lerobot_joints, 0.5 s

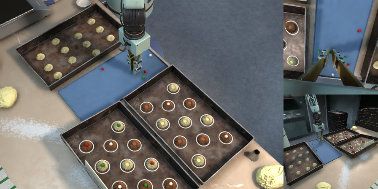R joints 71 42 126 0 12 51, 228 -578 910, 0 0 -100, -84 54 0, 13. Torso joints 222. Base. Camera 534 -1454 2111, -16 52 -84, 95 31 1
{"j1.pos": 71.1, "j2.pos": 42.3, "j3.pos": 125.8, "j4.pos": -0.1, "j5.pos": 11.9, "j6.pos": 51.4, "grip.pos": 7, "t1.pos": 221.9, "forward.pos": 0.0, "left.pos": 0.0, "turn_left.pos": 0.0}

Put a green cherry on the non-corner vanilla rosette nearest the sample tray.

{"j1.pos": 68.5, "j2.pos": 40.7, "j3.pos": 116.0, "j4.pos": -0.1, "j5.pos": 23.1, "j6.pos": 43.6, "grip.pos": 7, "t1.pos": 222.0, "forward.pos": 0.0, "left.pos": 0.0, "turn_left.pos": 0.0}
